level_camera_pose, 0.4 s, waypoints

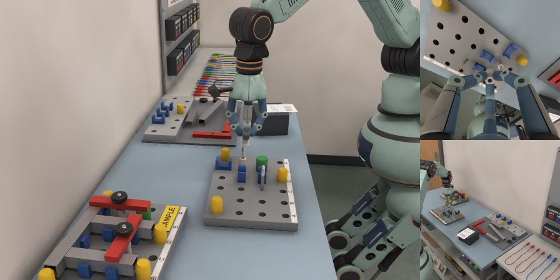R 86 373 877, -1 100 1, 6 -1 100, 13, tips 0 -14 146, 12 7 146, -13 8 146. Base. Camera 1370, 0 41 91, 100 0 0
R522593469499600501506499600013t500500500i500500500m500500500 B500500500

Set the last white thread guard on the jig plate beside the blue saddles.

R531596453500600501494499600000t500506497i492496495m508495496
